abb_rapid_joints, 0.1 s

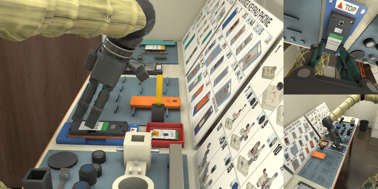R joints 90 44 75 114 -72 -86 67, 559 -135 56, -44 0 -90, -1 -100 0, 47. Torso joints 671. Base. Camera 726 -852 404, -7 92 -39, 100 7 0
MoveAbsJ [89.7,44.3,75.0,113.6,-72.0,-86.1,66.8], vmax, fine, tool0;
g_MoveTo 46.9;
Set_torso [670.8];
Set_base [0.0,0.0,0.0];

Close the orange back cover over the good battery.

MoveAbsJ [90.2,43.3,75.8,113.7,-72.4,-86.0,68.0], vmax, fine, tool0;
g_MoveTo 49.9;
Set_torso [671.9];
Set_base [-0.1,0.0,0.0];
